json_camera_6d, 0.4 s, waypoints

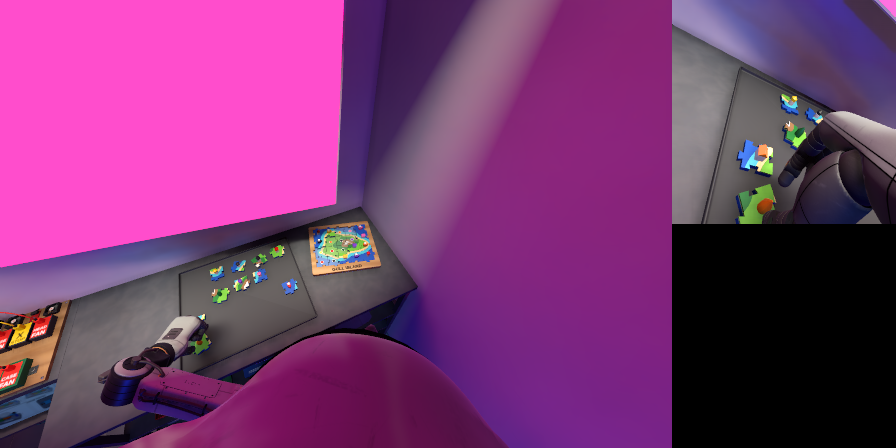R -456 372 739, 0 62 79, -1 -79 62, 17, tips 20 31 149, 20 82 150, 8 52 90, -14 48 80. Base. Head 9 50. Camera 868, 0 -65 -76
{"arm": {"position": [-0.456, 0.372, 0.739], "rotation": [-1.000, 0.004, -0.006, -0.007, -0.787, 0.616], "gripper": 0.017, "thumb": [0.020, 0.031, 0.149], "index": [0.020, 0.082, 0.150], "middle": [0.008, 0.052, 0.090], "ring": [-0.014, 0.048, 0.080]}, "base": [0.000, 0.000, 0.000], "head": [0.150, 0.868]}

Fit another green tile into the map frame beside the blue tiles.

{"arm": {"position": [-0.457, 0.382, 0.753], "rotation": [-1.000, 0.005, -0.004, -0.007, -0.788, 0.616], "gripper": 0.009, "thumb": [0.020, 0.036, 0.149], "index": [0.021, 0.074, 0.150], "middle": [0.008, 0.052, 0.089], "ring": [-0.014, 0.048, 0.080]}, "base": [0.000, 0.000, 0.000], "head": [0.150, 0.868]}
